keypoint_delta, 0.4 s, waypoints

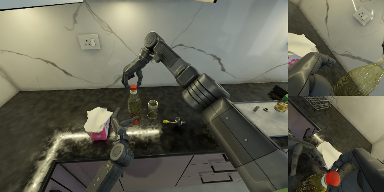R -54 350 490, -1 100 -2, -97 -2 -26, 26, tips 15 24 124, 23 65 126, 6 65 125, -10 43 56, -22 42 51. L -89 485 430, 45 13 88, 89 0 -45, 96, tips 15 12 123, 21 -106 124, 4 -106 126, -13 -107 122, -28 -104 103. Base. Head -3 40. Camera 624, 0 64 76, 100 0 0

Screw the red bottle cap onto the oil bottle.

R501509500485500496515501504t503523494i498486496m500492497r500499500l501500500 L534522560501500500501501501t500500501i500501501m500500500r500500500l500499500 B500500500 E501500
